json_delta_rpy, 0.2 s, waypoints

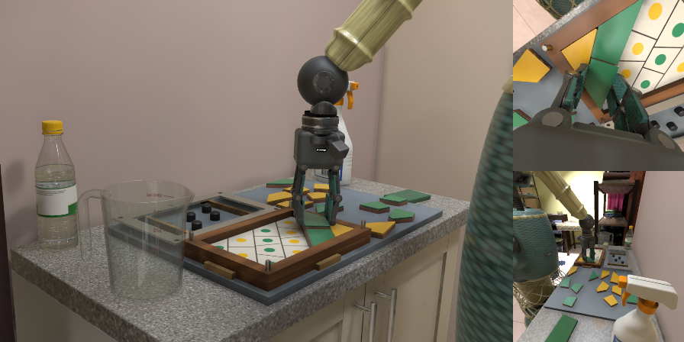R 490 74 60, -1 1 -100, 50 87 1, 43. Camera -199 655 339, 81 -54 -23, -54 -84 3

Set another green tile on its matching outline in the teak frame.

{"arm": {"position": {"x": -0.7, "y": -0.8, "z": -1.1}, "grip": 0.45}}
